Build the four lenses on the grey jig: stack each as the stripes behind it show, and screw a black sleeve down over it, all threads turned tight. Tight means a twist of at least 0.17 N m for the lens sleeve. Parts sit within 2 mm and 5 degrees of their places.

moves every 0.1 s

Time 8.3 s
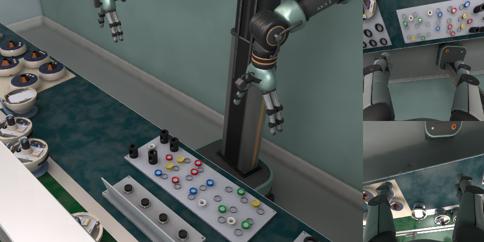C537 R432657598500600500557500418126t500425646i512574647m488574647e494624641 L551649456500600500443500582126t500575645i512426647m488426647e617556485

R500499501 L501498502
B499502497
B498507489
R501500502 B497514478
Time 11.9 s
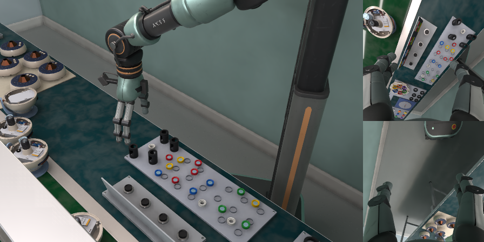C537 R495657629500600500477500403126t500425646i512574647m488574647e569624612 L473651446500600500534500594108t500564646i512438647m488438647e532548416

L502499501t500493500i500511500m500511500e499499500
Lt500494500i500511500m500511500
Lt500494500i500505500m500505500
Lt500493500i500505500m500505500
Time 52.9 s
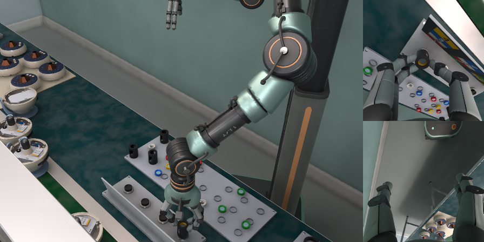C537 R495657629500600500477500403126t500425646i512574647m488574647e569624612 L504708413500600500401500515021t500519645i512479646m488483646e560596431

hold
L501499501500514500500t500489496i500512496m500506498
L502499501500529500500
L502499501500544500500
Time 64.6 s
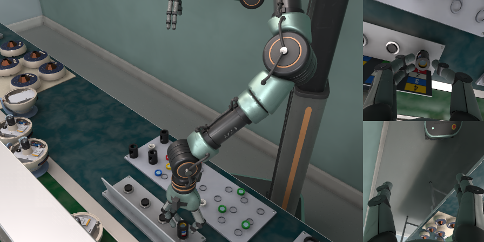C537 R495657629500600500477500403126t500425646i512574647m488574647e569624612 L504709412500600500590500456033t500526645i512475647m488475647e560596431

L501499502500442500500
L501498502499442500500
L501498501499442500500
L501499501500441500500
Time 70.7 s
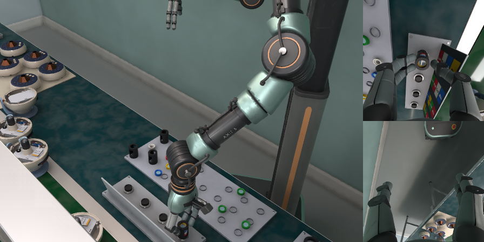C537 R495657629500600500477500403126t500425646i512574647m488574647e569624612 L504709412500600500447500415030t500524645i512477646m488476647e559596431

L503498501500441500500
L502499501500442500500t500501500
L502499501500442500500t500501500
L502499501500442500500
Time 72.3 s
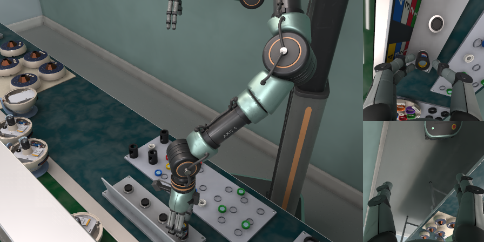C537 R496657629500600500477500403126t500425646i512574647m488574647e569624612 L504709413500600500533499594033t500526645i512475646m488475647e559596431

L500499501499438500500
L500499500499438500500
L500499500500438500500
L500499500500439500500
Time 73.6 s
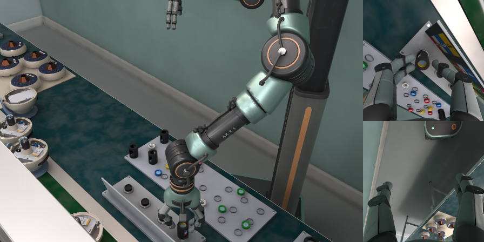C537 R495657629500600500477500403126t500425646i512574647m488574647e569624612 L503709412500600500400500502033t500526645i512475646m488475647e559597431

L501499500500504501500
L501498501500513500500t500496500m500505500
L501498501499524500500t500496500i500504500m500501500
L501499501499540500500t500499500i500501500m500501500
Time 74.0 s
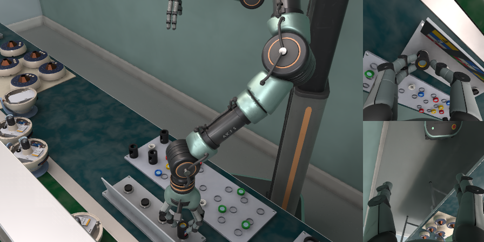C537 R496657629500600500477500403126t500425646i512574647m488574647e569624612 L504709412500600500404500526025t500522645i512480647m488479647e559597431

L501499501500553500500t500496499i500504499m500504499
L501499502500559500500t500493497i500506498m500508497
L501499502500562500500t500492497i500507497
L501499502500560500500
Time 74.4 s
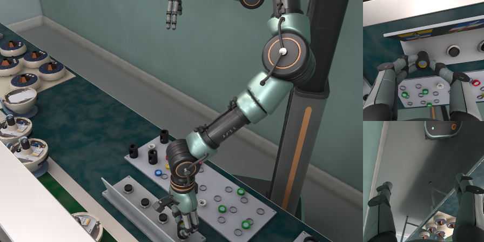C537 R495657629500600500477500403126t500425646i512574647m488574647e569624612 L504709413500600500455500589022t500520644i512481646m488481646e559597431

L501498501500560500500t500492498i500508498m500508498
L502498501500561500500i500507498
L502498501500562500500
L502498501501561500500t500493498i500506499m500506499
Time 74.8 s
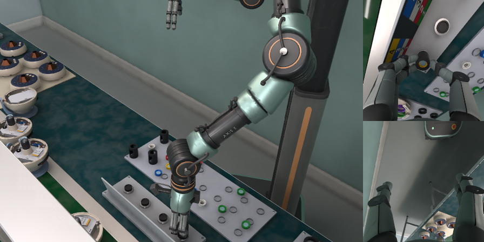C537 R495657629500600500477500403126t500425646i512574647m488574647e569624612 L504709413500600500538500592021t500520645i512482646m488481646e560597431

L502498501501562500500
L502499501500561500500m500507498
L502499501500561501500i500506498
L502499500500560500500
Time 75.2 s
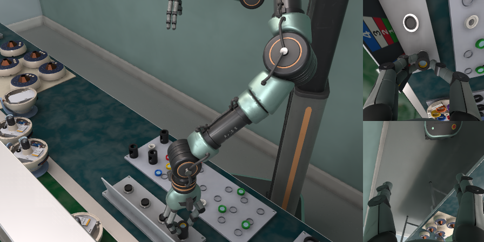C537 R496657629500600500477500403126t500425646i512574647m488574647e569624612 L504709413500600500595500530022t500520645i512482647m488481647e560596431

L502499500500561500500
L501499500500562500500t500492497
L501498500500562500500m500506498
L501498500500561500500
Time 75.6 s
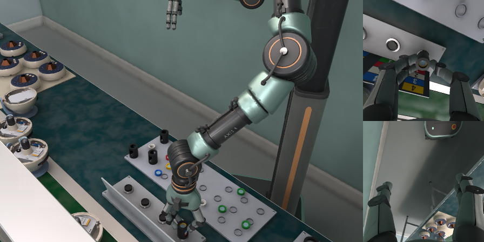C537 R495657629500600500477500403126t500425646i512574647m488574647e569624612 L504709412500600500584500446021t500520645i512482646m488481647e560596431

L501499499500560500500
L501499499500560500500
L500498500500561500500
L500498500500561500500t500493498
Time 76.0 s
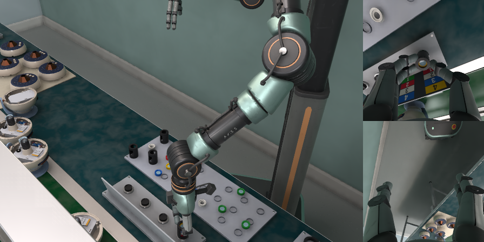C537 R495657629500600500477500403126t500425646i512574647m488574647e569624612 L504709412500600500514500401022t500520645i512481647m488481647e559596431

L500499500500561500500
L500499500500561501500t500492498i500508498m500507498
L501499500500559500500t500491497i500509497m500507498
L502498500499545500500t500490496i500511496
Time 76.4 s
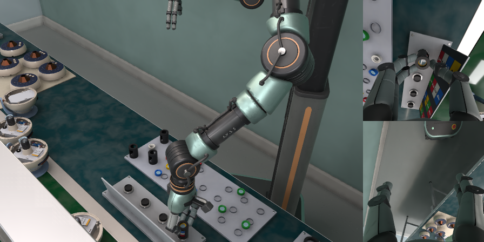C537 R495657629500600500477500403126t500425646i512574647m488574647e569624612 L503709412500600501436501423021t500519645i512479647m488483646e559597431

L502499500499530500500t500489496i500512496m500507498
L502499499500486500500i500514495m500505498
hold
hold
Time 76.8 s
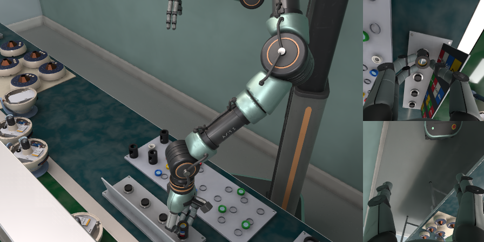C537 R495657629500600500477500403126t500425646i512574647m488574647e569624612 L503709412500600501441500419020t500519645i512480647m488484646e559597432

Li500513496
hold
L503498499500499500500t500495498i500507498m500503499
L505498498500498500500t500499500i500501500m500500501
L505498497500493500500t500502500i500498500m500498500
L505498497500485500500t500502500i500497500m500497500
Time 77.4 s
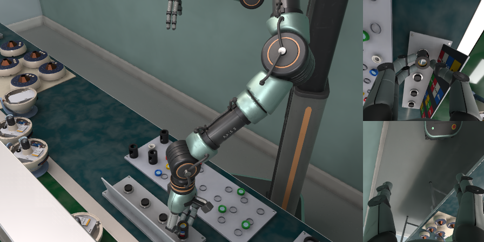C537 R495657629500600500477500403126t500425646i512574647m488574647e569624612 L504709412500600501444501417023t500521645i512479647m488482647e559596431

L505498498500479500500t500503500i500496500m500497499
L504499499499476500500t500503500m500498499
L502499500499480500500i500498500
L501499501500489500500
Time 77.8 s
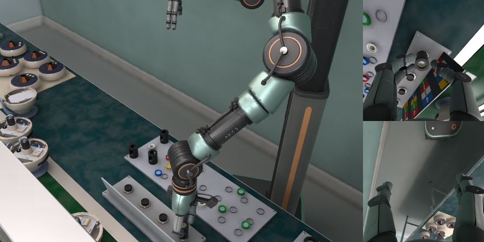C537 R496657629500600500477500403126t500425646i512574647m488574647e569624612 L505709411500600500470500405030t500524645i512475647m488477646e560596431

hold
hold
Lt500497500i500505499m500499500
L501499500500501500500t500496501i500506500
hold
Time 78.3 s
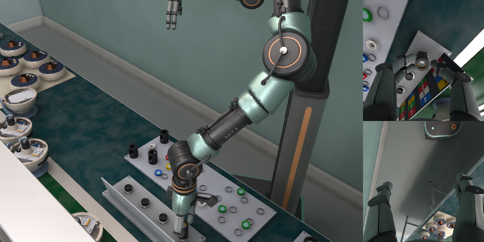C537 R495657629500600500477500403126t500425646i512574647m488574647e569624612 L505709411500600501472500404028t500522645i512478646m488476646e559596431

L501499501500501500500t500496500i500505500
L501498501500502500500t500495500i500505500m500499501
Lt500495498i500504499m500503500
L501499501500504500500t500488495i500509497m500508498
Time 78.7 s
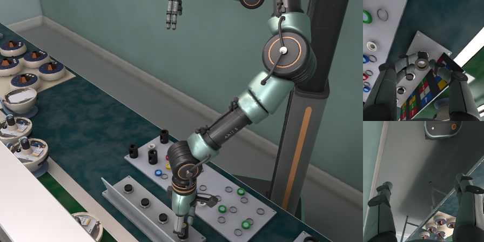C537 R496657629500600500477500403126t500425646i512574647m488574647e569624612 L505709411500600501470501405024t500519646i512481647m488476647e559596431

L501499501500506500500t500484493i500513495m500513496
L501499501500509500500t500483493i500514495m500512496
L501498501500511500500t500482492i500515494m500513496
L501498501500512501500t500481492i500516494m500513496
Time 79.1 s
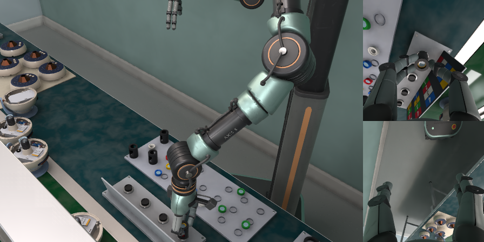C537 R495657629500600500477500403126t500425646i512574647m488574647e569624612 L504709411500600501459501409020t500518645i512482646m488479646e559596431

L501498501500513501500t500478490i500518493m500515495
L501498501500513500500t500476488i500519492m500517494
L500498501499512500500t500473486i500520491m500519493
L500498502499509500500i500519492m500520493
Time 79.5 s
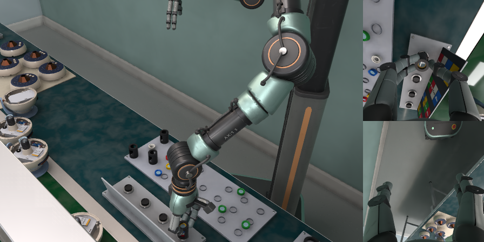C537 R496657629500600500477500403126t500425646i512574647m488574647e569624612 L505709411500600501444501417018t500517645i512484645m488478646e559596431

L500498502500507500500t500474487
L500498502501505500500i500517493
L500498502500505501500
L500498502500505501500
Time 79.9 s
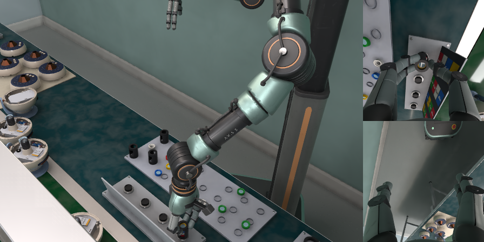C537 R495657629500600500477500403126t500425646i512574647m488574647e569624612 L505709411500600501438501422018t500517645i512485645m488478646e559596431

L500498503500505500500
L500498503500504500500
L500498503500504500500
L500498503500504501500
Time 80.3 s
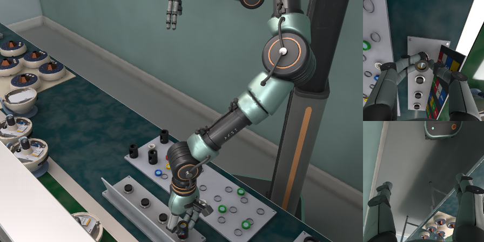C537 R495657629500600500477500403126t500425646i512574647m488574647e569624612 L505709411500600500433501425017t500517645i512486645m488478646e559596431

L500498503500505501500
L500498503500505500500
L500498503500505500500
L500498503500504500500
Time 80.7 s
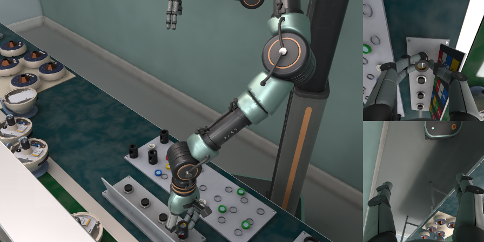C537 R496657629500600500477500403126t500425646i512574647m488574647e569624612 L505709411500600500429500430017t500517645i512486645m488478646e559596431

L500498503500505501500
L500498503500505501500i500515494m500521492
L500498503500505500500
L500498503501504500500
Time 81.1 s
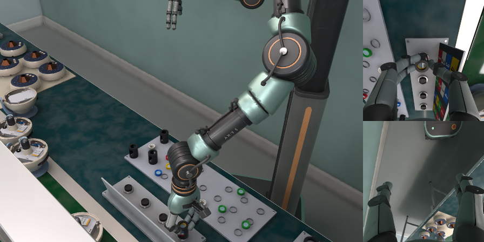C537 R496657629500600500477500403126t500425646i512574647m488574647e569624612 L505709411500600500425500434017t500517645i512486645m488478646e559596431

L500498504501504500500
L500498504500505500500
L500498504500505501500
L501498501500500500500
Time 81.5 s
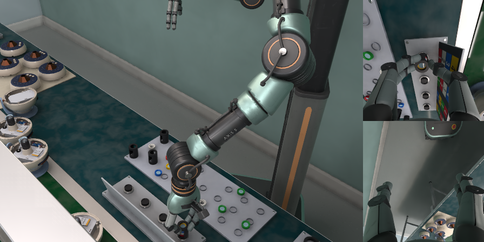C537 R495657629500600500477500403126t500425646i512574647m488574647e569624612 L505709411500600500421500439017t500517645i512487645m488478646e559596431

hold
Li500512495m500522492
hold
hold
Lt500479490i500510496m500520493
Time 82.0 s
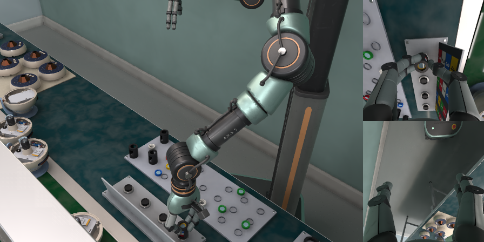C537 R495657629500600500477500403126t500425646i512574647m488574647e569624612 L505709410501600500422501437016t500516645i512488645m488478646e559596431

L501497502t500491497i500504499m500509498
Lt500501500i500499500m500499500
Lt500502500i500498500m500498500
Lt500503500i500497500m500497500
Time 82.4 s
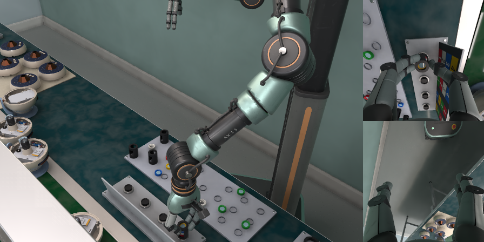C537 R496657629500600500477500403126t500425646i512574647m488574647e569624612 L505709411501600500422501437021t500519645i512485646m488476646e559596431

L501497502t500503500i500497500m500496500
L501494501t500508500i500490500m500494500
L502490501500498500500t500509500i500488501m500496500
L506485504500492500500t500506500i500491501m500501500
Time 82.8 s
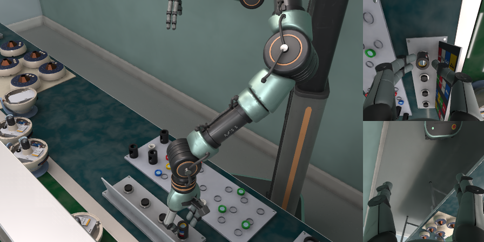C537 R495657629500600500477500403126t500425646i512574647m488574647e569624612 L505706411501600500423501436036t500527645i512476646m488471647e559594429

L513484509500484500500
L521489518500473501500
L528495524500463501500m500501500
L532503527500457500500
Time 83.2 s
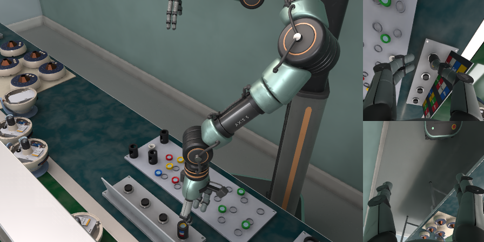C537 R496657629500600500477500403126t500425646i512574647m488574647e569624612 L514703418500600500456500410037t500528645i512473647m488473646e565586424

L535510529500453500500
L535517530500451500500
L536522530500449500500
L534523528500453500500
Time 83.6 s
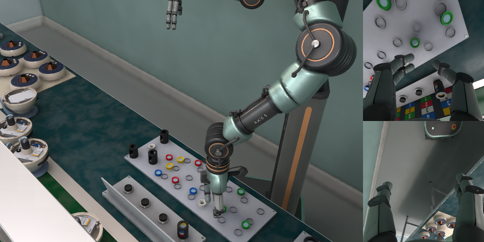C537 R495657629500600500477500403126t500425646i512574647m488574647e569624612 L528711431500600500524500403037t500528645i512473647m488473646e576589429

L526517522500465500500
L516510513500478500500
L507504506500490500500
hold
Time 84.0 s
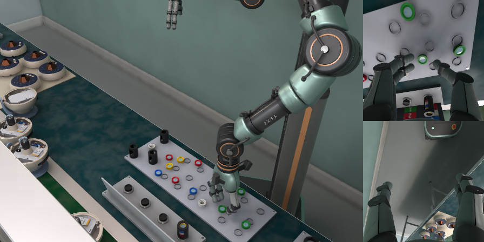C537 R496657629500600500477500403126t500425646i512574647m488574647e569624612 L533715435500600500549500413037t500528645i512473647m488473646e582594434

hold
hold
hold
L501506500t500498500i500502500m500502500
